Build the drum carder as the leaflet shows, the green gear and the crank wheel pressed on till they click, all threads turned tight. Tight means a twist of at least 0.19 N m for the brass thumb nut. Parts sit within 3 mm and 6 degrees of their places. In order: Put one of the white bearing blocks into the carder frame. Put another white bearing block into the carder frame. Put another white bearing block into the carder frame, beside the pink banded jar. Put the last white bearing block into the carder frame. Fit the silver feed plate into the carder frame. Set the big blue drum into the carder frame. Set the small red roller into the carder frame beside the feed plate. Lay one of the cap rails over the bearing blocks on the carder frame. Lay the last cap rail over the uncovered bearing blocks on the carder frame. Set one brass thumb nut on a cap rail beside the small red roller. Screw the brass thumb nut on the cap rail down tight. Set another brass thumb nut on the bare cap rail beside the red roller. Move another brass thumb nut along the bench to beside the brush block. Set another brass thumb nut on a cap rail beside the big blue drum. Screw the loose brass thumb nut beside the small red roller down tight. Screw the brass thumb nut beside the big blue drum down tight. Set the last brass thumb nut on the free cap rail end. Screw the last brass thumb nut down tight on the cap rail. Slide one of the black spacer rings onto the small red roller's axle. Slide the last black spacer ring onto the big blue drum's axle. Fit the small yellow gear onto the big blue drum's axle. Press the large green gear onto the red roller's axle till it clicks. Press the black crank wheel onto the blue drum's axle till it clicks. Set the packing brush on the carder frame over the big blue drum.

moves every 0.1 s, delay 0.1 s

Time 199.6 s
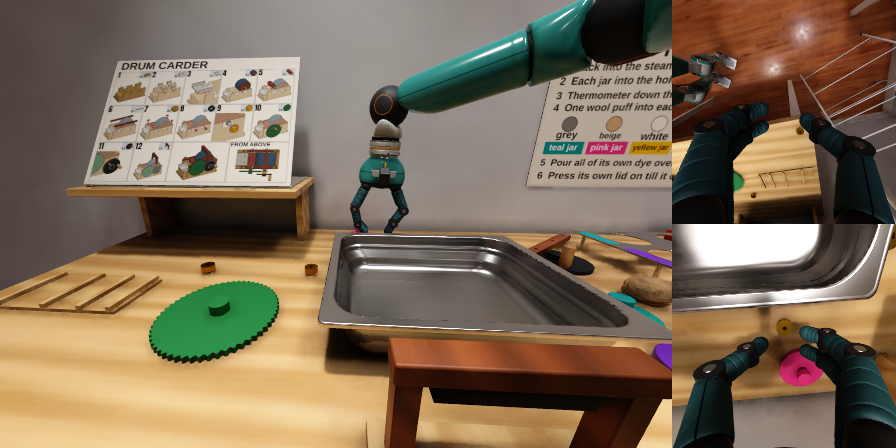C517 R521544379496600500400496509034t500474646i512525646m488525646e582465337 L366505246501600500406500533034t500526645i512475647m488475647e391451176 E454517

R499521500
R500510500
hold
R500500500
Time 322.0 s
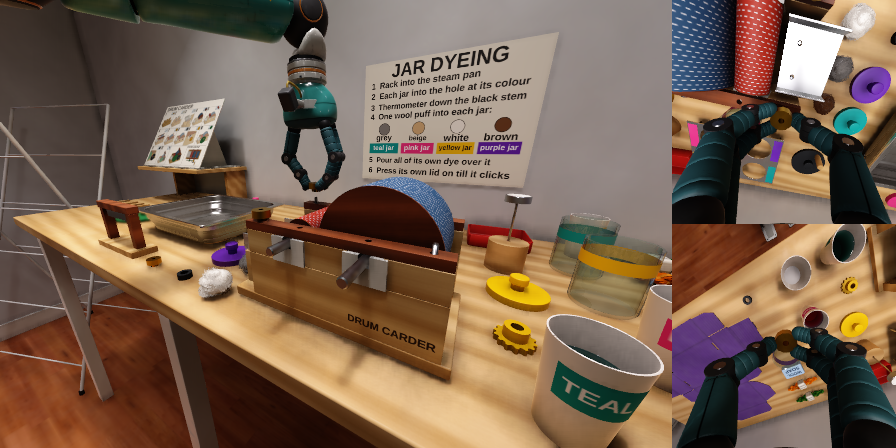C517 R586499283501600502442499582014t500484645i512516646m488514646e613453213 L488514362503600499406503535013t500515645i512485646m488485647e422456324 E530517

L500502500
hold
hold
hold
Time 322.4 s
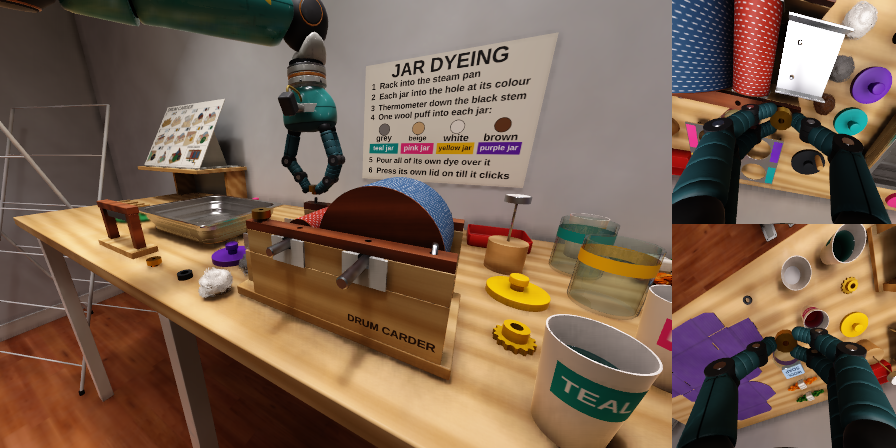C517 R586499283501600502443499582014t500484645i512516646m488514646e613453213 L488515362503600499406503535013t500515645i512485646m488485647e422456324 E530517

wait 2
L500500502
L499501504
L499501504t500481491i500515494m500516493
L500501504
hold
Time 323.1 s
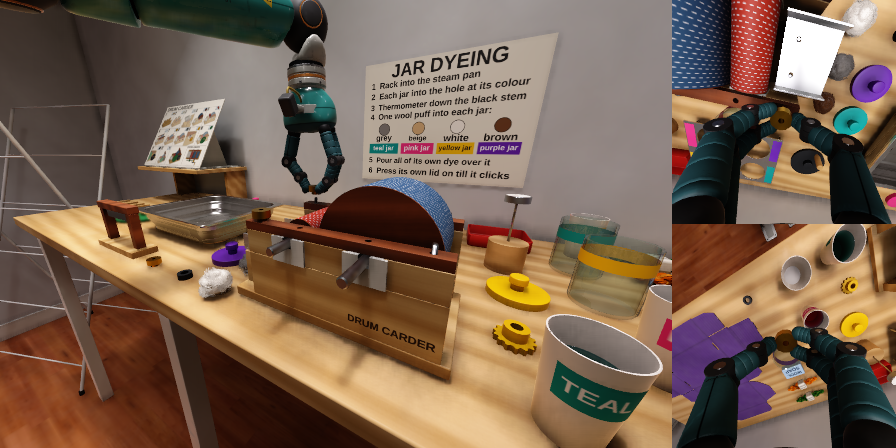C517 R586499283501600502442499582014t500484645i512516646m488514646e613453213 L488515363503600499406503535013t500515645i512485646m488485646e423457324 E530517

L500500501
hold
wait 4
L499502501
L499504501
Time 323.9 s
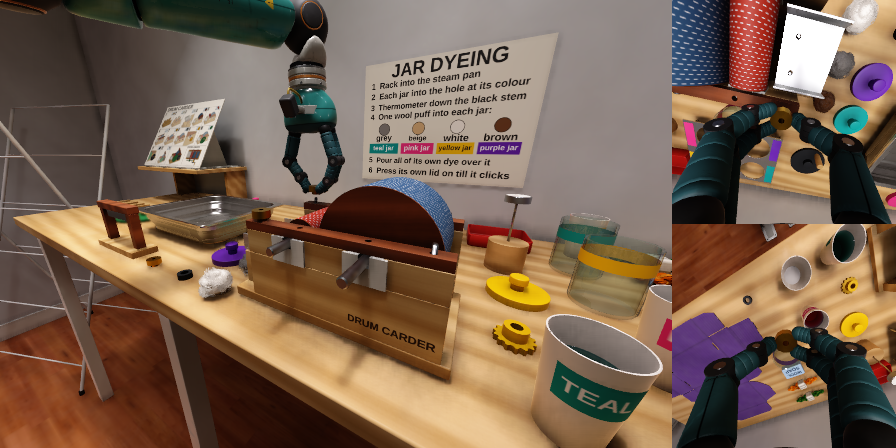C517 R586499283501600502442499582014t500484645i512516646m488514646e613453213 L488515364503600499406503535013t500515645i512485646m488485646e423457324 E530517

L499505501
Ri500487496m500492497 L500505500
L501506500
L501507500500503500500
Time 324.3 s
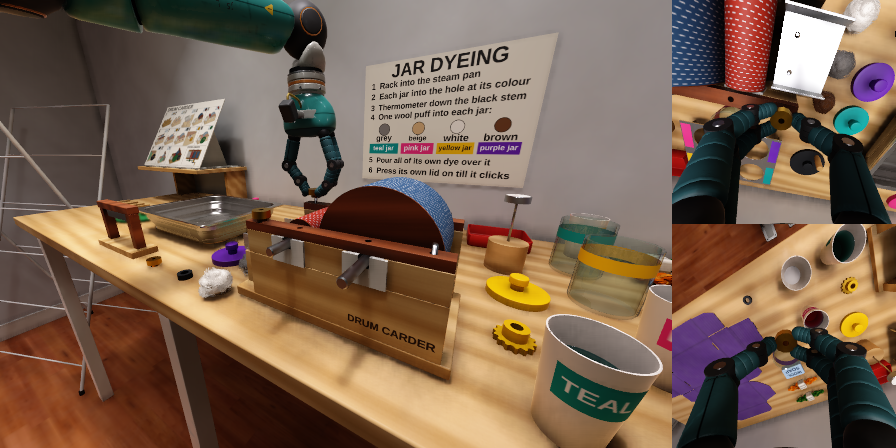C517 R586499283501600502443499582014t500484645i512517646m488514646e613453213 L488517364504600500406503535013t500515645i512485646m488486646e423458324 E530517

L501507500499520500500
L501506501499538500500
L501506501500547500500
L500506500501550500500
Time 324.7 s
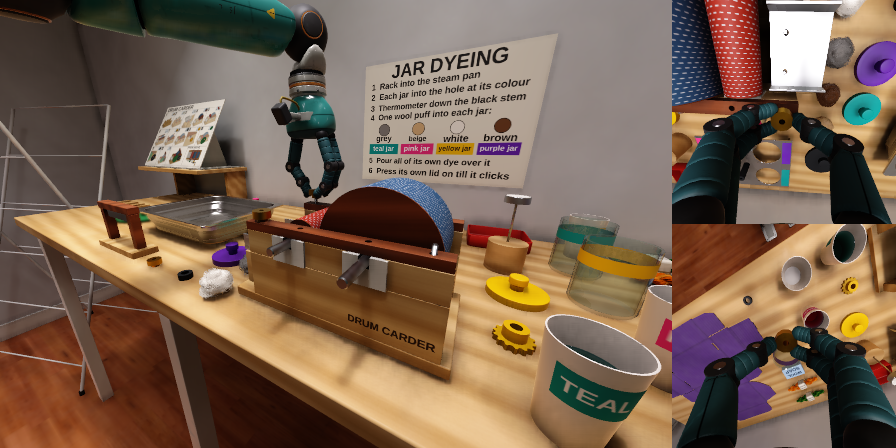C517 R587499283500600502443499582014t500484645i512517646m488514646e613453213 L488517365504600498425504566013t500515645i512485645m488486646e424459325 E530517

L500506500501549501500
L500506500500549501500
L500506500500549501500e505501501
L500506500500550500500
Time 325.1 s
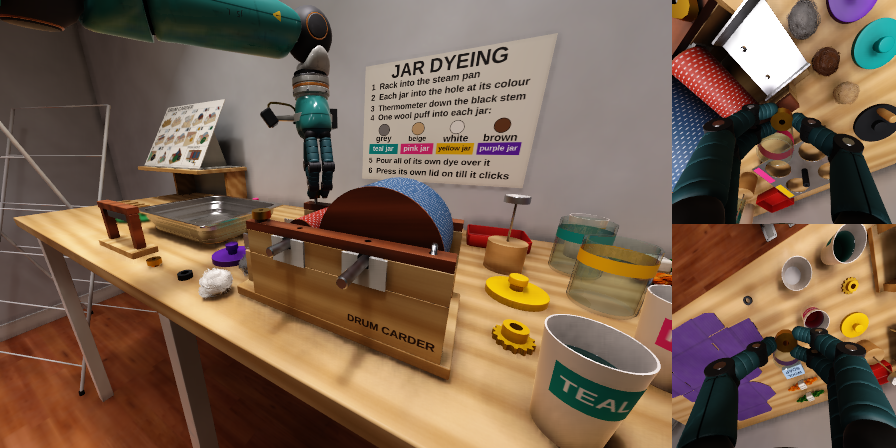C517 R586499283500600502442499582014t500484645i512517646m488514646e613453213 L489517365501600496486504599013t500515645i512485645m488486646e426460325 E530517

L501501501501550499500
L501501501501546500500
L500501501501529500500
L500501501500511500500
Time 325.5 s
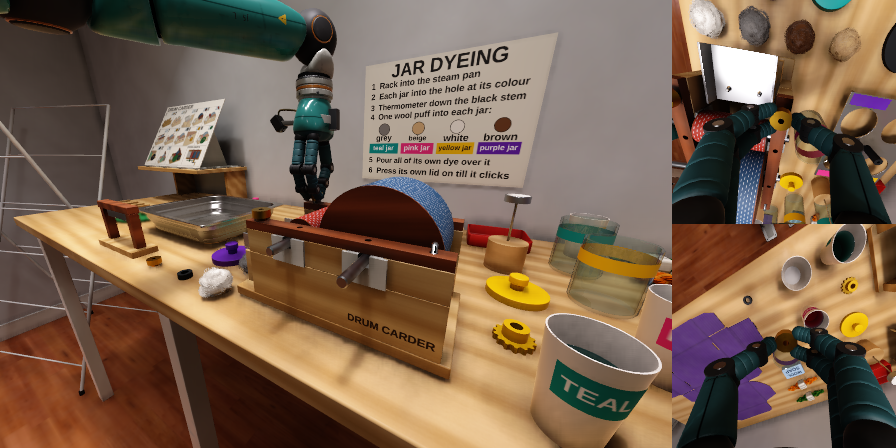C517 R586499283501600502442499582014t500484645i512517646m488514646e613453213 L489518364499600497553503585013t500515645i512485646m488485646e427461325 E530517

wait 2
Lt500485494i500511496m500512496
Lt500495498i500504499m500504499
Lt500501500i500499500m500499500
Lt500502500i500498500m500498500
Lt500503500i500497500m500497500
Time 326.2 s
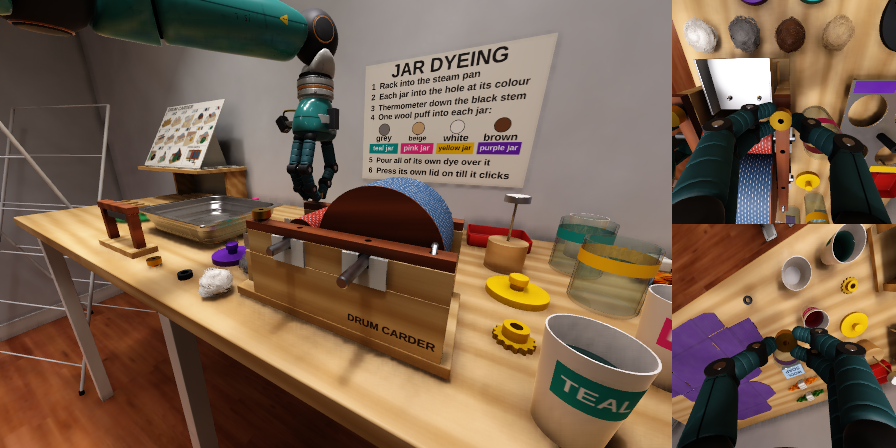C517 R586499283501600502443499582014t500484645i512517646m488514646e613453213 L489518364499600497555504584016t500516645i512483646m488483647e427461325 E530517

Lt500504500i500496500m500497500
Lt500509500i500492500m500492500
Lm500492499
Li500496500
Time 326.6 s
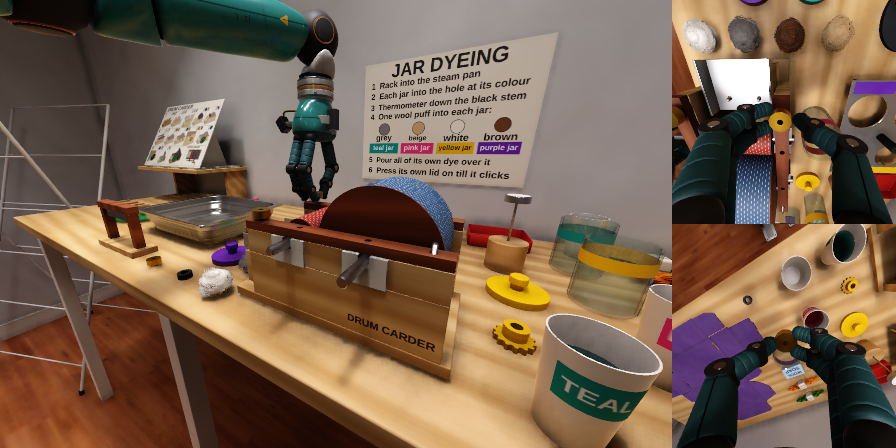C517 R586499283501600502442499582014t500484645i512517646m488514646e613453213 L489519364498600497555504584027t500522645i512477646m488478647e427461325 E530517

Lm500498500
hold
hold
L496500493m500501500
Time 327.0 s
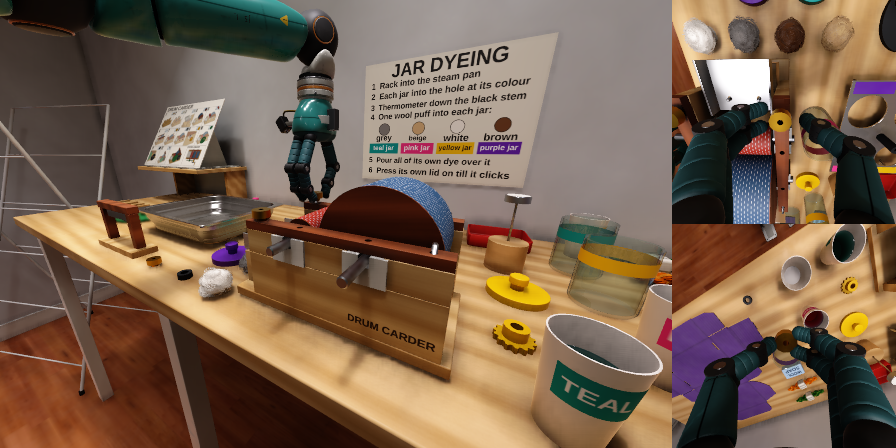C517 R586499283501600502442499582014t500484645i512517646m488514646e613453213 L489518364499600497555504584034t500526645i512475646m488474646e427461325 E530517

L493499487
L496499489
L502500492
L505501492
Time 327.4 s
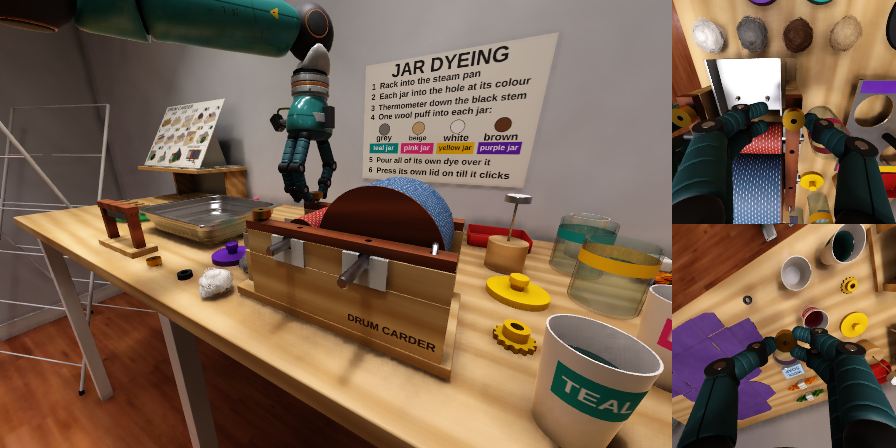C517 R587499283501600502443499582014t500484645i512517646m488514646e613453212 L488518360499600497554503584039t500530646i512475646m488475646e424460325 E530517

L505501491t500495499
L502500490t500494499
L499500490t500493499
L496500491t500492499
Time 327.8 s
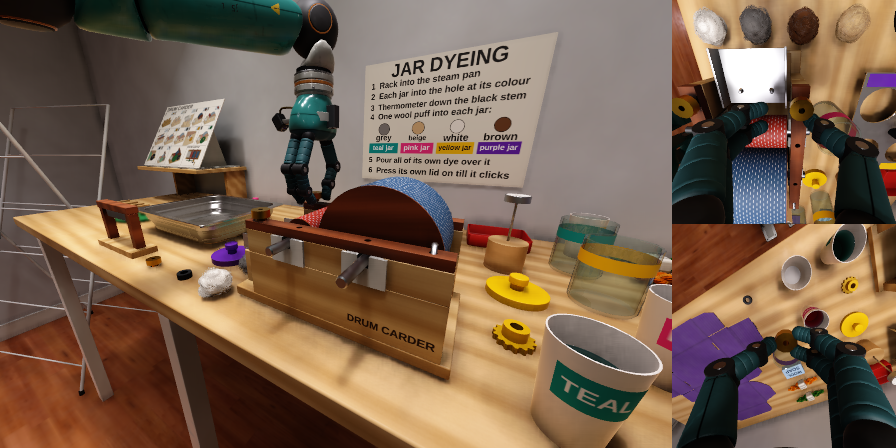C517 R586499283500600502443499582014t500484645i512517646m488514646e613453213 L489518357499600497555503584038t500530646i512475646m488475646e423460325 E530517

L494500492t500492499
Ri500486495 L491501493t500492499
L489501495
L488501499
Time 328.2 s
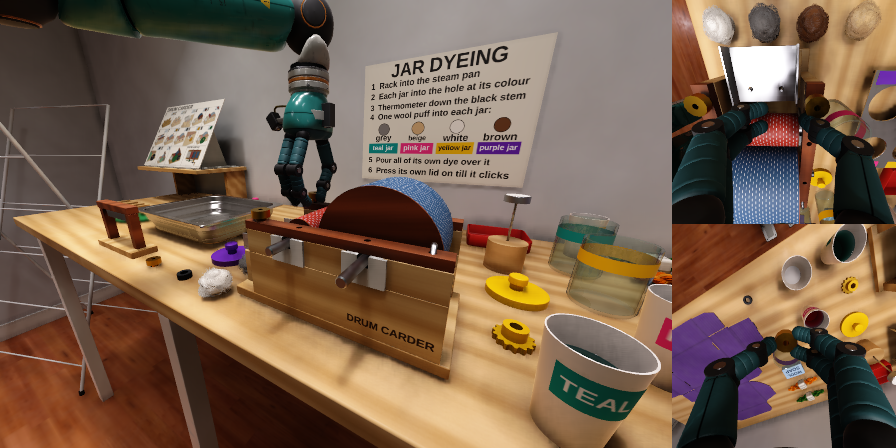C517 R586499283501600502442499582014t500484645i512517646m488514646e613453213 L486518353499600497555503583030t500522645i512475646m488475646e420460324 E530517

L488501502
L489501504t500501500
L491501506t500503500
L493500509t500505500
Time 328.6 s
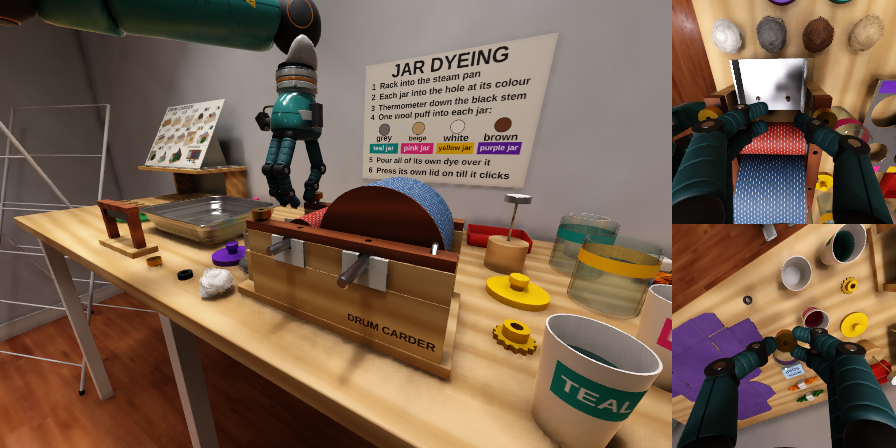C517 R586499283501600502443499582014t500484645i512517646m488514646e613453213 L482518355499600497555503584028t500520644i512475646m488475646e416459323 E530517

L495500509t500506501
L498501510t500507501
L501501511t500508502
L504501510t500508502
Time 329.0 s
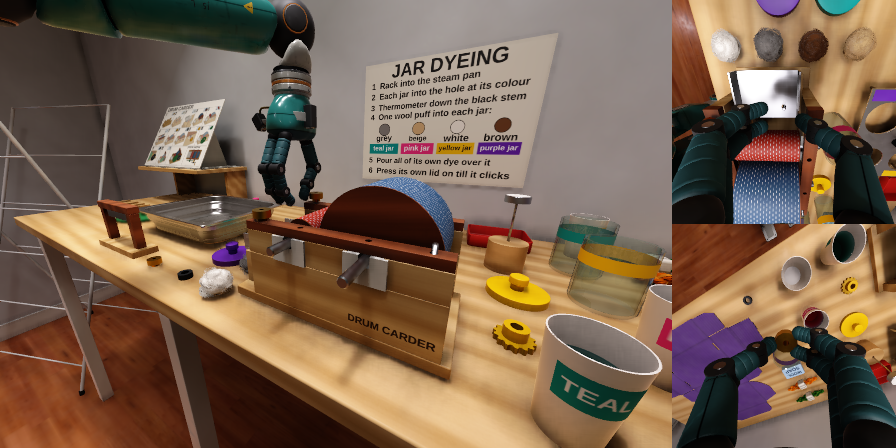C517 R586499283501600502442499582014t500484645i512517646m488514646e613453213 L481518359499600497554504584030t500521644i512475646m488475646e417460323 E530517

L507501509t500509502
L509500507t500509502
L510500505t500508502
L511500502
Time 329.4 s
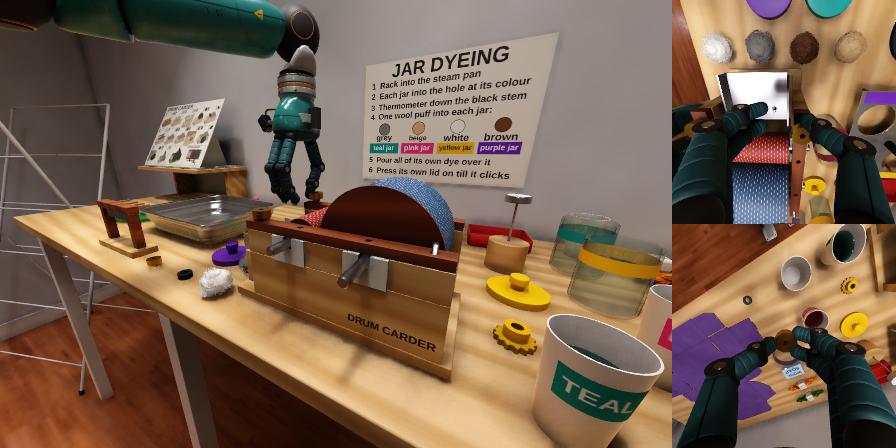C517 R586499283501600502442499582014t500484645i512517646m488514646e613453213 L483518362498600497554504584037t500529646i512475646m488475646e420460324 E530517

L511500499
L509500498t500499500
L507500497t500497499
L507500496t500496499
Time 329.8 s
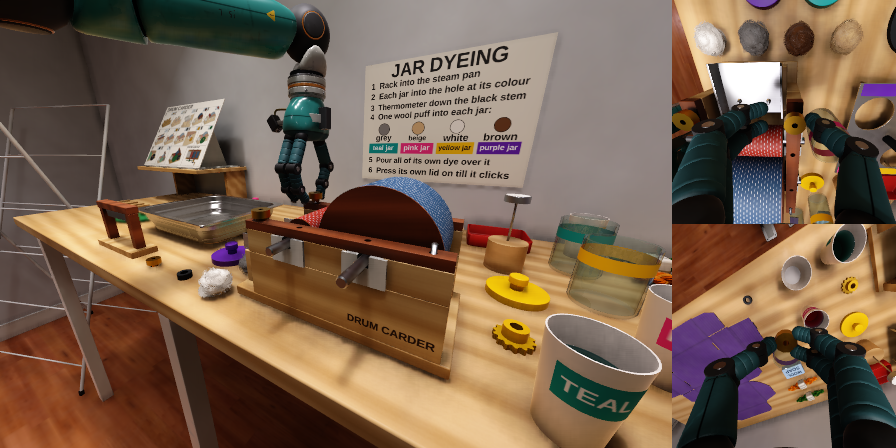C517 R586499283501600502442499582014t500484645i512517646m488514646e613453213 L487518361499600497555504584040t500532647i512475646m488475646e423461325 E530517

L507500495t500495499
L505500493t500495499
L502500492t500495499
L500500492t500494499
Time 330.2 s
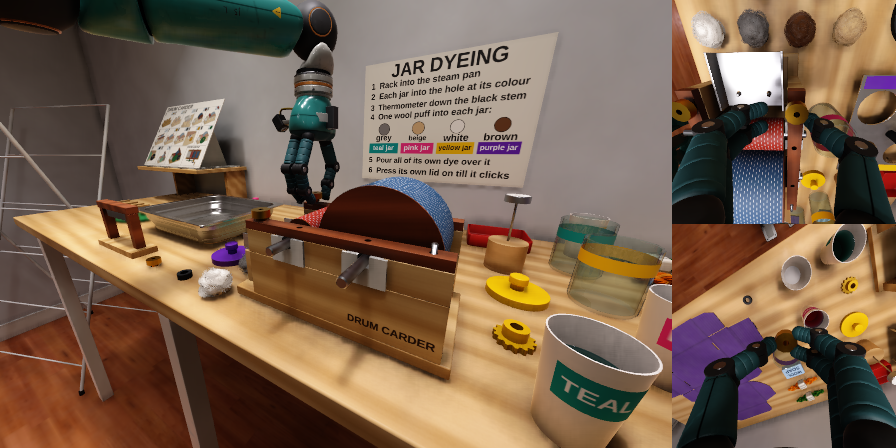C517 R586499283501600502442499582014t500484645i512517646m488514646e613453213 L489518358499600497555503584039t500530646i512475646m488475646e424461325 E530517

L499500491
L496500491t500493498
L493500491t500492498
L491501493
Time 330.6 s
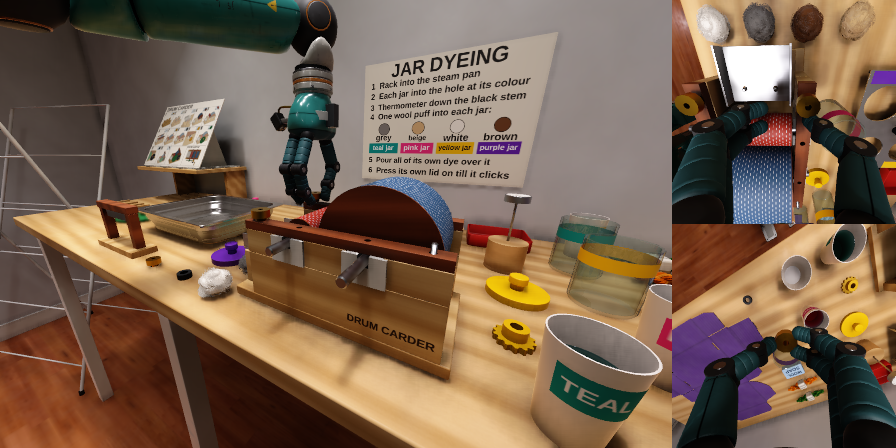C517 R586499283500600502442499582014t500484645i512517646m488514646e612453213 L489518355499600497555503583036t500528646i512475646m488475646e422460324 E530517

L489501496t500493499
L488500499
L488500502t500499500
L489501504
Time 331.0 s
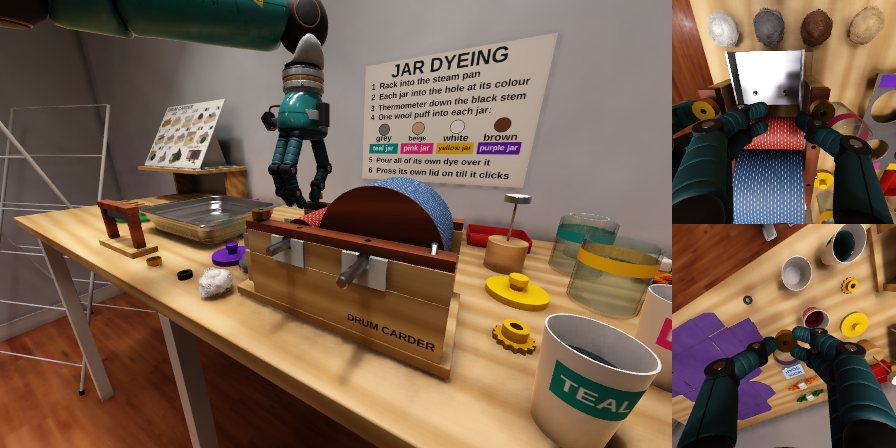C517 R587499283501600502443499582014t500484645i512517646m488514646e613453213 L485518354499600497555503583028t500520644i512475646m488475646e418460324 E530517

L490501506t500503501
L492501508t500505501
L494500509t500506501
L497501510t500507501
